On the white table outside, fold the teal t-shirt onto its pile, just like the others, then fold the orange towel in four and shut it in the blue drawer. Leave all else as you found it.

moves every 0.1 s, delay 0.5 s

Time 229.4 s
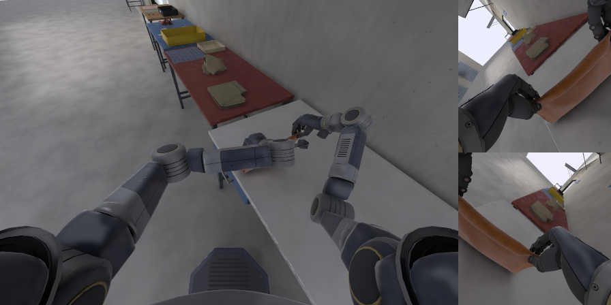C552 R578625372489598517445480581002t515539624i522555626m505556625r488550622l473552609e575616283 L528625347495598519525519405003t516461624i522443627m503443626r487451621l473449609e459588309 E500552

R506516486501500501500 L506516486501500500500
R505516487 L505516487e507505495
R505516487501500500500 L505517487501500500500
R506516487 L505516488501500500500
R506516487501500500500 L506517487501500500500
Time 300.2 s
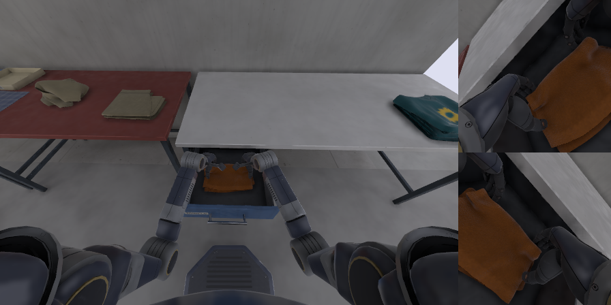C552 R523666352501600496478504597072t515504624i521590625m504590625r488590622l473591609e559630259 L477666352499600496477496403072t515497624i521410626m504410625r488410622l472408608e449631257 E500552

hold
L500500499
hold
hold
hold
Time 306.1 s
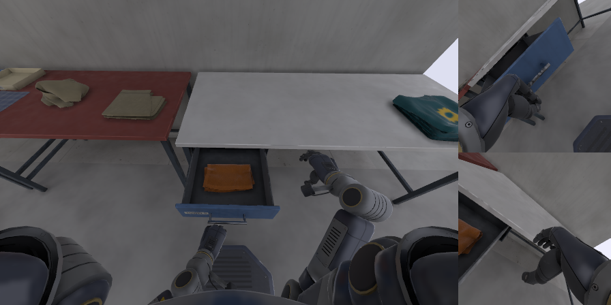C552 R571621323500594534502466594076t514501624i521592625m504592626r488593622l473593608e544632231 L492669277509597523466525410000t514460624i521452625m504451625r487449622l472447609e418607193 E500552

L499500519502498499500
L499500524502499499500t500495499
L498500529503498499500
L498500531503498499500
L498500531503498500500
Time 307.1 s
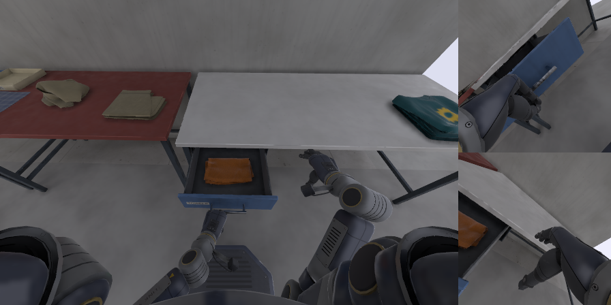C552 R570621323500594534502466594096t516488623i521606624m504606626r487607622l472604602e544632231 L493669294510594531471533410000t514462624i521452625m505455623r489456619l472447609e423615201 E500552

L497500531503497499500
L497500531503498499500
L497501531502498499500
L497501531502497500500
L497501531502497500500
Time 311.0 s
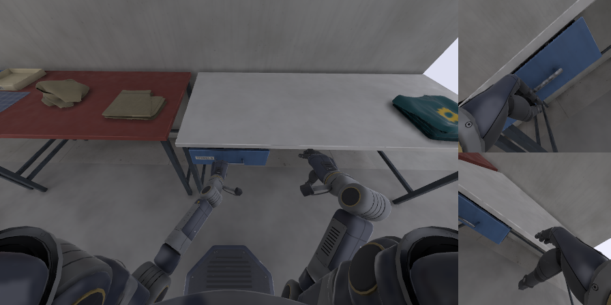C552 R570621323500594534502466594096t516488623i521606624m504606626r487607622l472604602e544632231 L495669356508586550486550415000t515463624i522453624m504456622r488454620l472447609e446633241 E500552

L497501510
hold
L497501507i500498500
hold
hold
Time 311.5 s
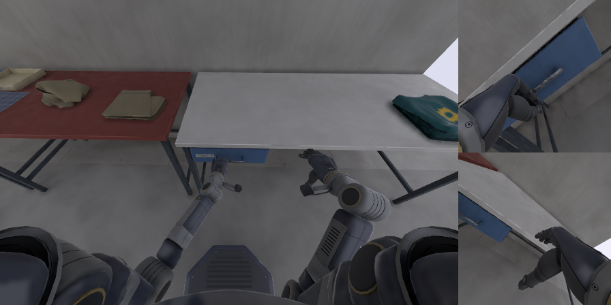C552 R570621323500594534502466594096t516488623i521606624m504606626r487607622l472604602e544632231 L495669360508586550486550415000t515463624i522453624m504455622r488453620l472447609e447633244 E500552

L497501507
L497501508
L497501509
L497501509
hold
L497502509
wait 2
L496501499t500501500i501492502m498486506r499492503l499496501
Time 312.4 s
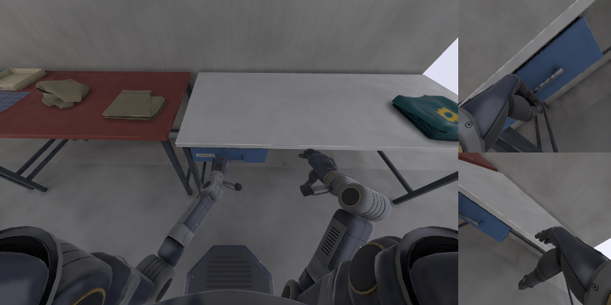C551 R570621323500594534502466594096t516488623i521606624m504606626r487607622l472604602e544632231 L495669361508586550486550415000t515463624i521453624m505459621r489456619l472447609e447633246 E500552

L495499489t500521503i502475505m497468509r497469508l496481502
L496499481t500542501i504451503m497450507r498450504l498460498
L497497477t500547497i501452499m499447501r499450499l500460495
R500499498 L497495478i498468496m500455496r501462495l503471491
L498495479i497481495m502470493r501472494l502487494
L498496478t500504499m503478493r502483495l502493496
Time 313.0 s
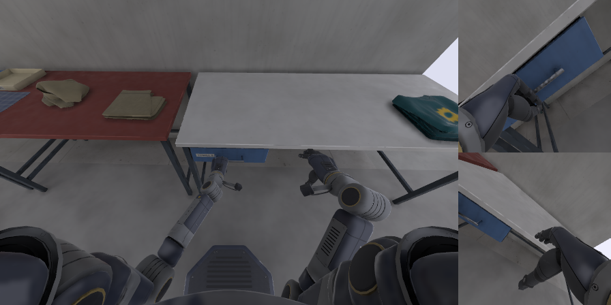C552 R570621323500594534502466594096t516488623i521606624m504606626r487607622l472604602e544632231 L494669360508586550486551415000t515463624i521453625m504456622r488453620l472446610e447633245 E500552

L497497477m502496498r501498499l500495497
L491493480t500499501m500505502r500504501
L485488485499499500500i500497499m499509503
L482487489498498500500r499503501
L482487489498499501500
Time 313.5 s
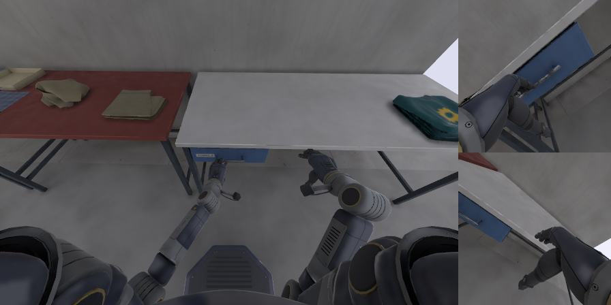C552 R570621323500594534502466594096t516488623i521606624m504606626r487607622l472604602e544632230 L492668348508587549486550414096t515513622i521402627m503392625r487393622l471401605e443633234 E500552

L482487489498499501500t500499500
L482486489498499500500
L482486488498499500500
L482487488498499500500e490495489
L482487489498499500500
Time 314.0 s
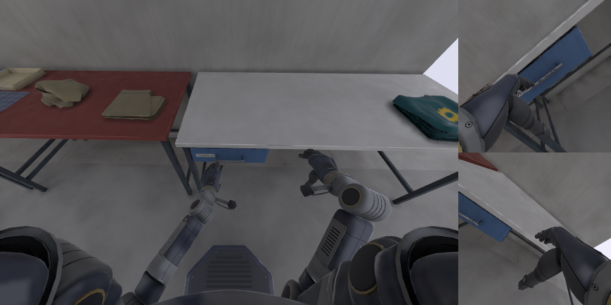C552 R570621323500594534502466594096t516488623i521606624m504606626r487607622l472604602e544632230 L485663338507588548488548413096t515513623i521395624m504393625r487393621l472399604e439630222 E500552

L482486489498499501500l500497498
L482486489498498501500
L482486490
L481485493499499500500
L481484497498498500500
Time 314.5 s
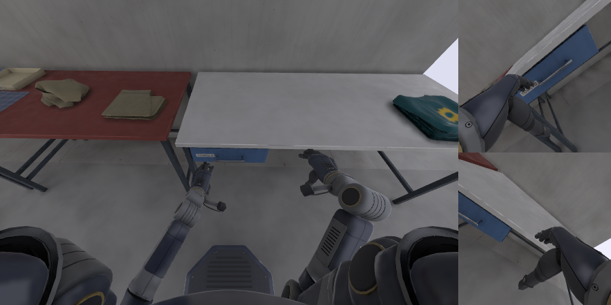C552 R570621323500594534502466594096t516488623i521606624m504606626r487607622l472604602e544632230 L476656333506589545489545411096t515512623i521394624m504393625r487393621l472399604e435628216 E500552

L482484498498498500500
L482483498498498500500
R500500499 L481482498498498500500
L481482498498498500500
L482483498498498501500
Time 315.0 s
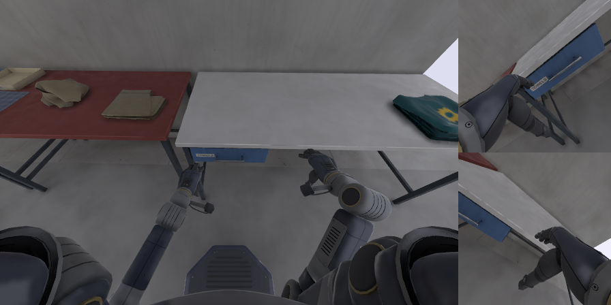C552 R570621323500594534502466594096t516488623i521606624m504606626r487607622l472604602e544632231 L466648328505591542490542410096t515512623i521394624m504393625r487393621l473399604e431625211 E500552

L482483498498498501500
L481483498499498500500
L481483498499498500500
L482483498498498500500
L483484499498498500500
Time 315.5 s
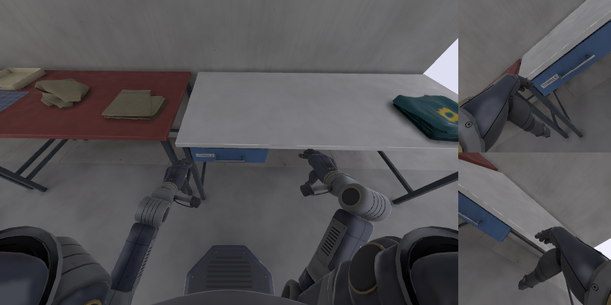C552 R570621323500594534502466594096t516488623i521606624m504606626r487607622l472604602e544632230 L456639327503592538494538408096t515512623i521394624m504393625r487393621l473399604e431625211 E500552

L489490499
hold
L500499499
hold
hold
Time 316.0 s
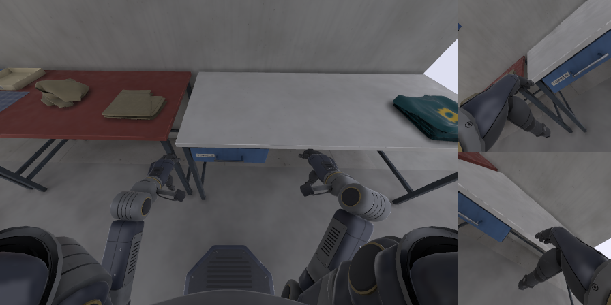C552 R570621323500594534502466594096t516488623i521606624m504606626r487607622l472604602e544632230 L446630326502594535497535406096t515512623i521394624m504393625r487393621l473399604e435627215 E500552

E495499
E474493
E443484
E411474
E390468
E386467
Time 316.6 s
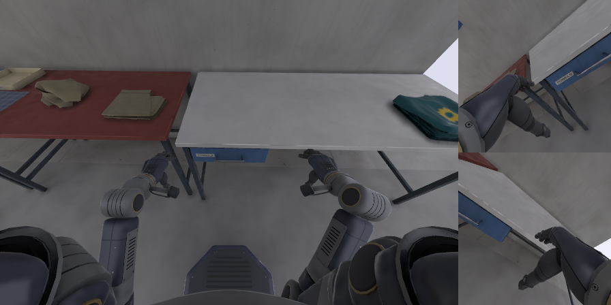C552 R570621323500594534502466594096t516488623i521606624m504606626r487607622l472604602e544632230 L443627326501594534498534406096t515512623i521394624m504393625r487393621l473399604e437628217 E500552

E400471
E431480
hold
hold
hold
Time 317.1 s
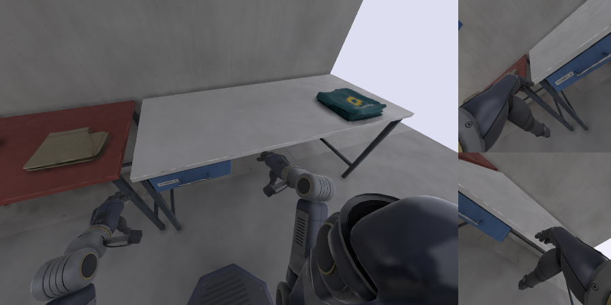C545 R529623342487594531466466588096t516488623i521606624m504606626r487607622l472604602e541634246 L410630295488594532534534413096t515512623i521394624m504393625r487393621l473399604e446631193 E477545

hold
hold
hold
hold
hold
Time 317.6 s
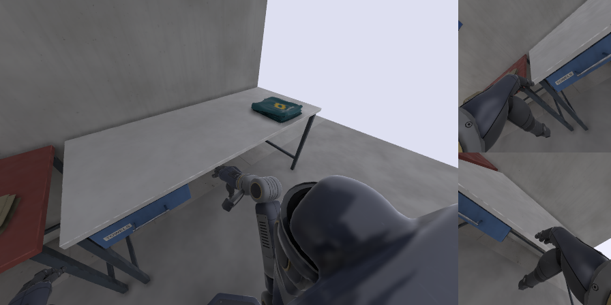C540 R494625344479594526441466573096t516488623i521606624m504606626r487607622l472604602e533636256 L394632264479594527559534427096t515512623i521394624m504393625r487393621l473398604e459633177 E460540

hold
hold
hold
hold
hold
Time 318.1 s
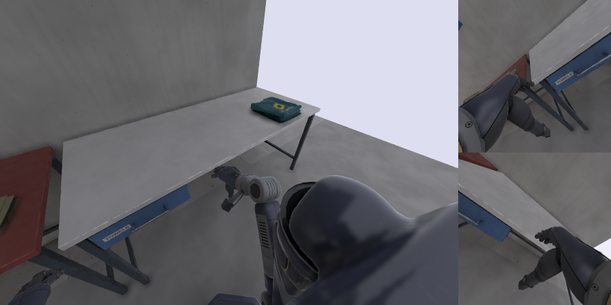C540 R493625344478594526441466573096t516488623i521606624m504606626r487607622l472604602e533636256 L394632264479594527559534427096t515512623i521394624m504393625r487393621l473398604e459633177 E460540

hold
hold
hold
hold
hold
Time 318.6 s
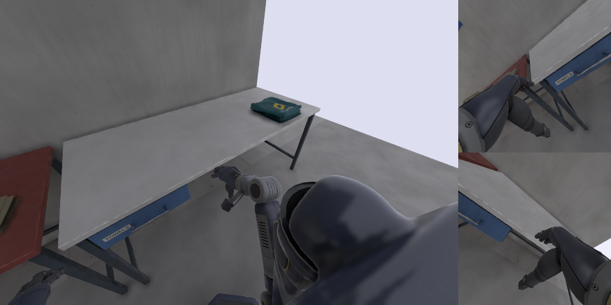C540 R493625344478594526441466573096t516488623i521606624m504606626r487607622l472604602e533636256 L394632264479594527559534427096t515512623i521394624m504393625r487393621l473398604e459633177 E460540

done
